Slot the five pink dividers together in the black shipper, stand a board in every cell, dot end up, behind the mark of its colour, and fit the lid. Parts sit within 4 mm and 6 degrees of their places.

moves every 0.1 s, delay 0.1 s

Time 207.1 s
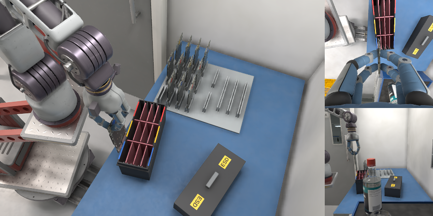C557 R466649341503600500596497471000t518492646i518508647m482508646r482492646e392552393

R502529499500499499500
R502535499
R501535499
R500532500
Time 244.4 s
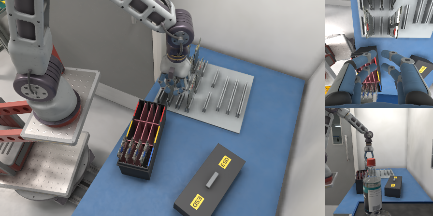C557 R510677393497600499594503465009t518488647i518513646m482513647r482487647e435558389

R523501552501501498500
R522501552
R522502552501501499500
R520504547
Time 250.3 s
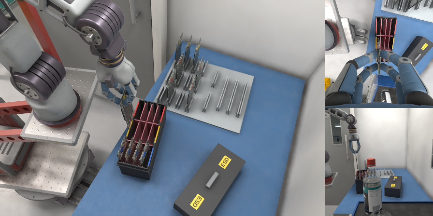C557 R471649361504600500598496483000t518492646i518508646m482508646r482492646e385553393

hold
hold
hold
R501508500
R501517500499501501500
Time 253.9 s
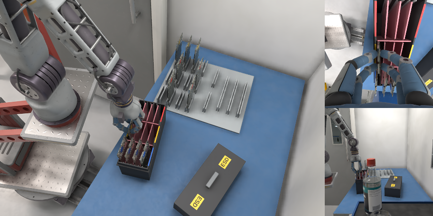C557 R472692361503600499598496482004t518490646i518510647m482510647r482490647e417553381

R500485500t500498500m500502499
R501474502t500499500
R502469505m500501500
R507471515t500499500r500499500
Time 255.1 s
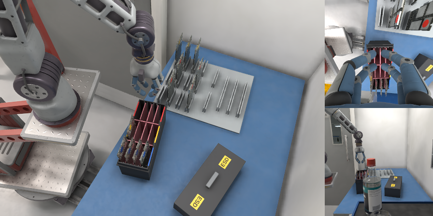C557 R488677391502600498597497477010t518487646i518513647m482513647r482487647e415553388

R529501551501504501500
R529500551502504500500
R528500551502503500500
R528500551501503500500
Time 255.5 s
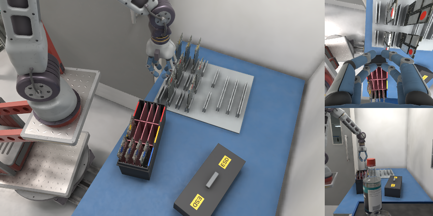C557 R500677412501600498596498472010t518487646i518513647m482513647r482487647e427555394

R529501551501503501500
R529500551501504501500
R529500550
R528500551501503500500
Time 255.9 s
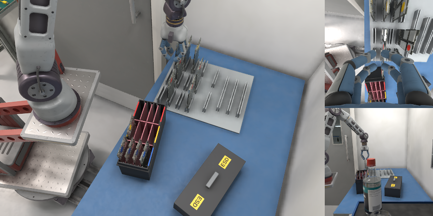C557 R512677432500600499594500467010t518487646i518513647m482513647r482487647e439560403

R528501550501503500500
R526503546
R522505539501502500500
R516509528
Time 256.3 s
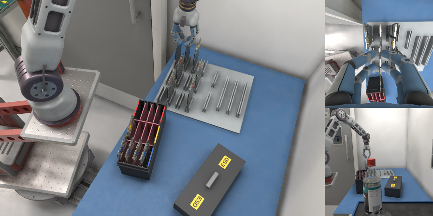C557 R523678452499600499593500464010t518487646i518513647m482513647r482487647e450568414

R510511517
R504510508
R502506503
R500503500
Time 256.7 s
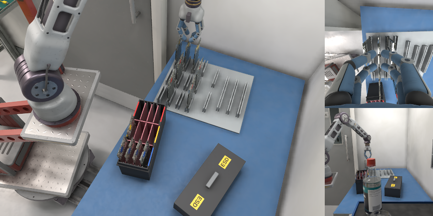C557 R527682461499600499593500463010t518487646i518513647m482513647r482487647e456573419

R500502499
hold
hold
hold
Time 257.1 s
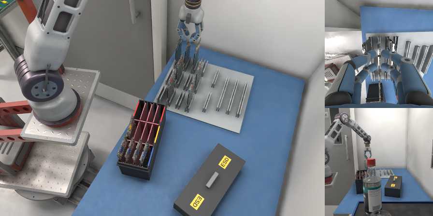C557 R528683461499600500593500463010t518487646i518513647m482513647r482487647e456573420

R500505500t500499500i500501500m500501500r500499500
R499511500
R500516500
R500516500m500501500
R500515500
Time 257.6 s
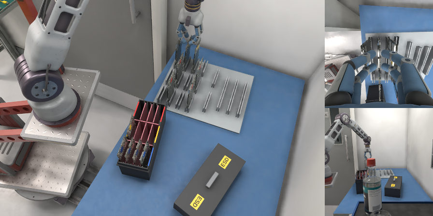C557 R527686461500600500593500463011t518486646i518514647m482513647r482487647e457574420

R500512500
R500507500
hold
hold
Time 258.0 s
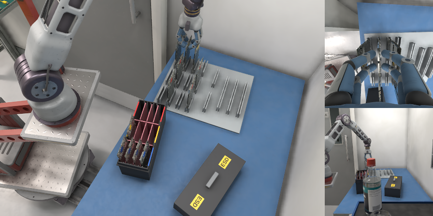C557 R527691461499600500593500463011t518486646i518514647m482514647r482487647e459576421

hold
R500500500
Rt500503500i500496500m500496500r500504500
R500501500t500504500i500495500m500495500r500506500
Rt500504500i500495500m500495500
Rt500504501i500495500m500494500r500506500
Rt500504501i500499500m500499500r500501500
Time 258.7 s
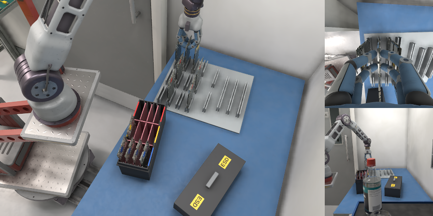C557 R527692461500600500593500463004t518490646i518510647m482510647r482490647e459576421

Rt500502499i500496498m500495498r500505498
R500497500t500506496i500488494m500488494r500513494
R500489500t500511493i500480490m500480490r500520490
R500478500t500513493i500480490m500479489r500521489
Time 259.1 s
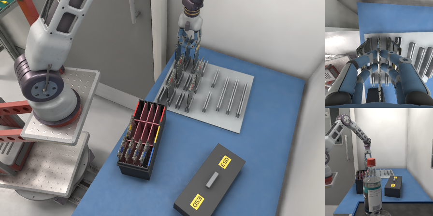C557 R527691461499600500593500463002t518491647i518509647m482509647r482491647e459576421

R500469500t500512494m500480490
R500460500
R499451500
R499445500
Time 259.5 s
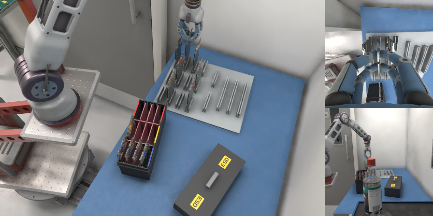C557 R527680461500600500593500463000t518492646i518508646m482508646r482492647e455572419

R499442500
R498444495
R495450488
R489460476500499500500
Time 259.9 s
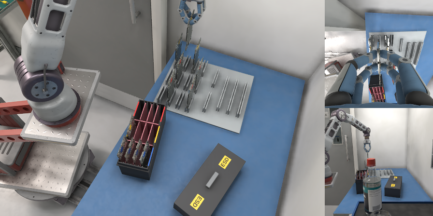C557 R527657460500600500593500463000t518492646i518508646m482508646r482492647e448567415

R483471464500498501500
R478482453500497501500
R476492448500497501500
R474498446500497500500
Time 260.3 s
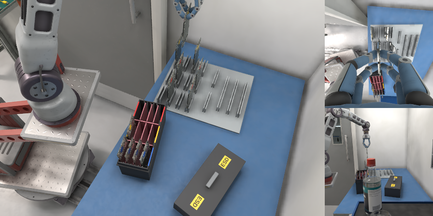C557 R521644447499600500594501465000t518492646i518508646m482508646r482492647e438560406

R475500446500497500500
R475500446499496501500
R475501446499496501500
R475501446499496501500
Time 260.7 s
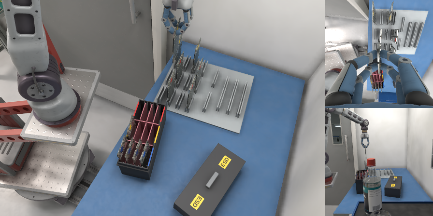C557 R511644425499600501595501469000t518492646i518508646m482508646r482492647e425555396

R475500446500497500500
R475500447500497501500
R475500447500496501500
R475501447499496501500
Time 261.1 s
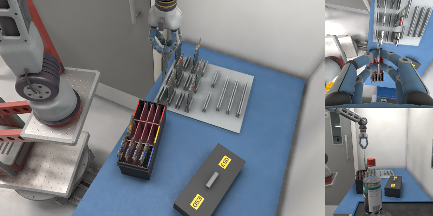C557 R500644403498600501597502474000t518492646i518508646m482508646r482492647e412552389

R475500446499497500500
R475500446499497500500
R476500446500497501500
R477502449500497501500
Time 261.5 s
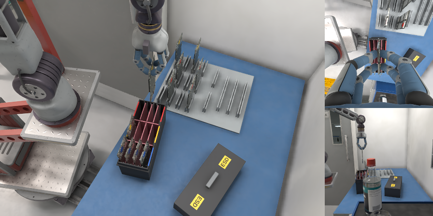C557 R490644381498600501598502479000t518492646i518508646m482508646r482492647e401552387

R479504453499498501500
R483507463499498500500
R489510475
R494510486
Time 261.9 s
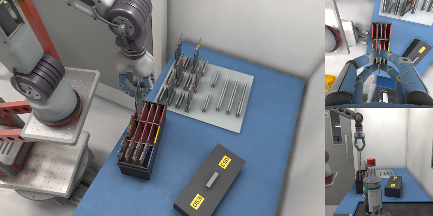C557 R481646363497600502598503482000t518492646i518508646m482508646r482492647e397552388

R498508494
R500505499
R501503500
hold
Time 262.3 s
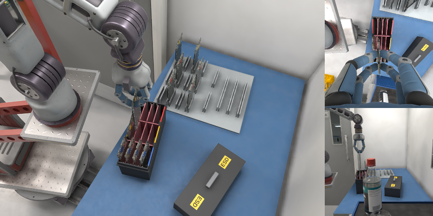C557 R480649359497600502598503483000t518492646i518508646m482508646r482492647e398552388

hold
hold
R500508500499500501500
R501517500499501501500
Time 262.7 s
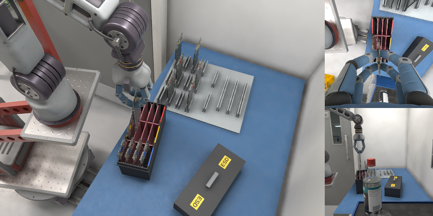C557 R480649359497600501598503483000t518492646i518508646m482508646r482492647e398552388

R502528500
R501534500499501500500
R500534500
R500532500
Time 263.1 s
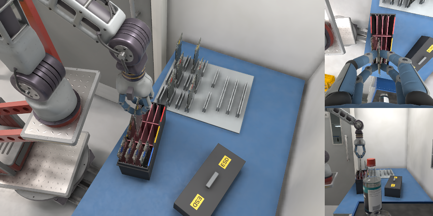C557 R480661359496600500598504482000t518492646i518508646m482508646r482492647e403552386

R500534500
R500540500
R500544500
R500545500
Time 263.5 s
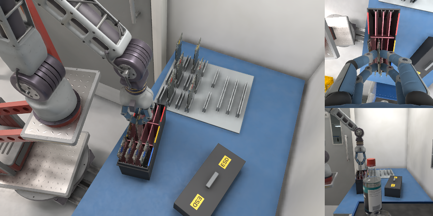C557 R480676359496600500598504482000t518492646i518508646m482508646r482492647e412552383

R500539500
R500530500500500500500
R501519500
R501511500
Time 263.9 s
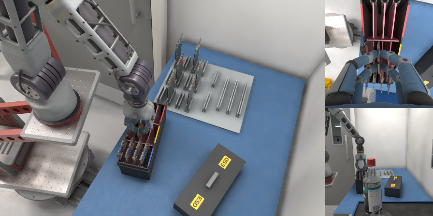C557 R480691359496600500598504482000t518492646i518508646m482508646r482492647e424555379

R500504500
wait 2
Rt500506497i500491496m500490495r500511495
Rt500499500i500499500m500499500r500501500
R500500500500500501500i500501500m500501500r500499500
hold
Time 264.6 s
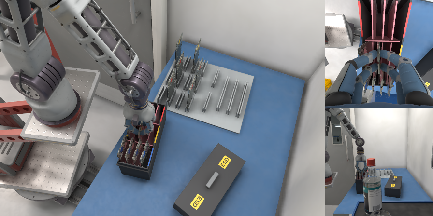C557 R480692359496600500598504482002t518491646i518509646m482509647r482491647e427555378

Rt500499500i500501500m500501500r500500499
R500500500i500501500r500499500
R500496500t500498500i500502500m500502500r500498500
R500492500
R496489501
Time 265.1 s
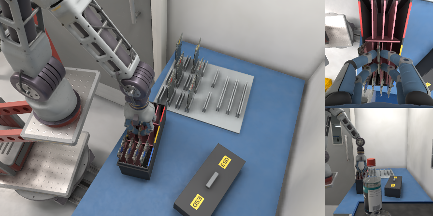C557 R480692359495600500598505482006t518489646i518511647m482511647r482490647e426555378

R493488502r500498500
R493484502i500501500
R497481502
R502475506
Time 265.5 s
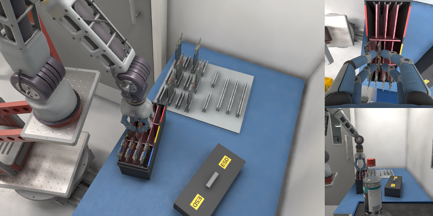C557 R478687360495600500598505482008t518488646i518512646m482512647r482488647e420554380

R506473514
R511477529500501500500t500499501
R516486542500502500500
R520494552501503500500
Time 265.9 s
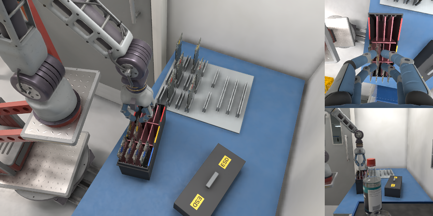C557 R480677365495600500598505481009t518488646i518513647m482512647r482487647e413552384

R520499555501503499500
R521501557501503499500
R521502557500503499500
R522502557501503499500
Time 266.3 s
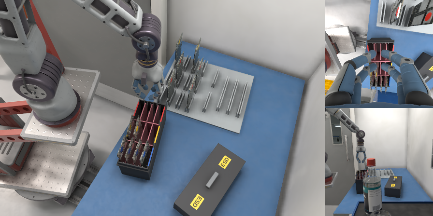C557 R488675387496600499597504477010t518487647i518513647m482512647r482487647e417553387

R521502557501504499500
R522502556501504499500
R522502557501504499500
R521502557501503499500
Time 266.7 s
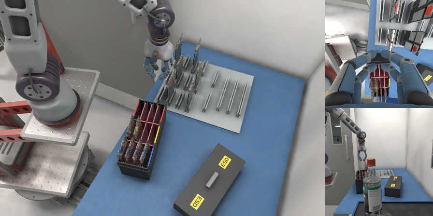C557 R497676410497600499596503472010t518487647i518513647m482512647r482487647e426555393

R521502557501503499500
R521502556501503499500
R521501556501504499500
R521501556
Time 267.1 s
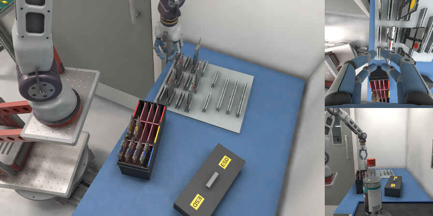C557 R506677433498600499595502468010t518487647i518513647m482512647r482487647e436559403

R521502555500503499500
R519504551
R516506545501502499500
R512509532
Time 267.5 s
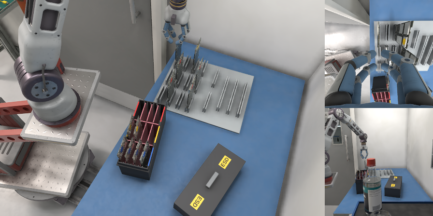C557 R514678455499600499593500464010t518487647i518513647m482512647r482487647e445565414

R508511519501501500500
R504510508
R501507503
R500504500
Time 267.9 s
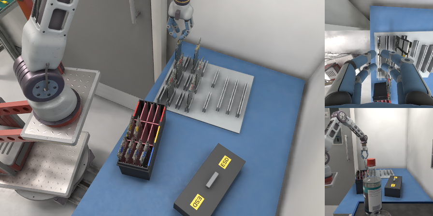C557 R518682464499600500593501463010t518487647i518513647m482512647r482487647e450570420

R500502500
hold
hold
R500505500t500499500i500501500m500501500r500499500
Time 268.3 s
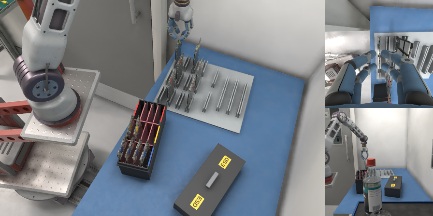C557 R518683464499600500593501463010t518487647i518513647m482512647r482487647e450570420

R500510500m500502500
R500515500
R500516500i500501500m500501500
R500516500
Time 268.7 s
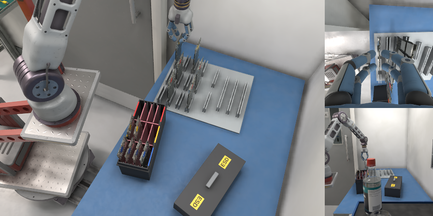C557 R518687464499600500593501463011t518486647i518513647m482514647r482486647e451571421

R500512500
R500506500
hold
hold
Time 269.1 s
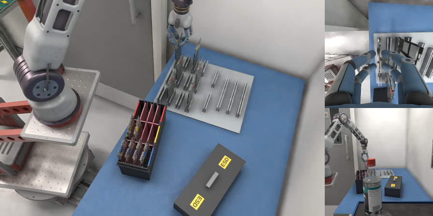C557 R518691464499600500593501463012t518486647i518514647m482514647r482486647e453573422

hold
R500501500t500505500i500497500m500496500r500505500
R500502500t500506500i500495500m500494500r500506500
Rt500506500
Rt500506500i500495500m500494500r500506500
Rt500502499i500499499m500498499r500503499
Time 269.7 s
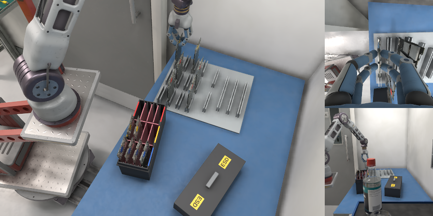C557 R518692464499600500593501463004t518491647i518511647m482510647r482490647e454573422

R500499500t500507496i500491496m500490495r500510495
R500493500t500511494i500484492m500483491r500516491
R500484500t500514493i500479490m500478489r500520489
R500473499i500480490
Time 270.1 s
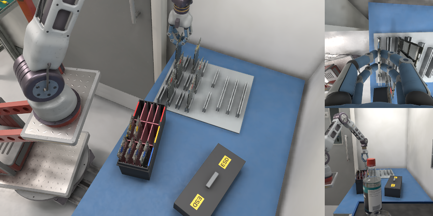C557 R518690464499600500593501463001t518493646i518509646m482509647r482493646e453573422

R499465497
R496460489i500481491m500480490
R493460478
R489465463500498500500
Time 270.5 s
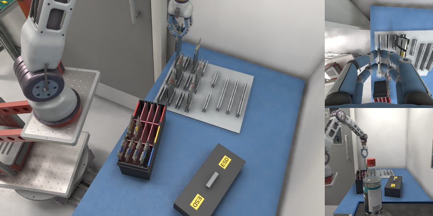C557 R517676462500600500593500463000t518493646i518509646m482509646r482493646e448568418

R486473453
R485480447500497501500
R484485445499497501500
R484487444499496501500
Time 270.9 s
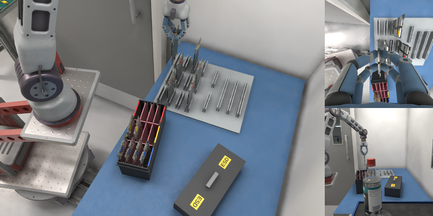C557 R511665443499600501594501466000t518493646i518509646m482509646r482493646e437560406

R483486445500497501500
R484486445500497501500
R484486445500496500500
R484487445499496500500
